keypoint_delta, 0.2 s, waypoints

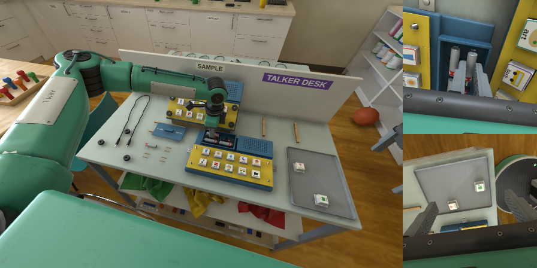R 459 357 199, -1 100 -1, -26 -1 -97, 110. L 46 521 451, 0 100 0, 25 0 97, 13. Base. Camera 569, 0 76 65, 100 0 0

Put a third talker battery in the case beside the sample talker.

R500500500500500500500500500 L500511500499500495501500504 B500500500
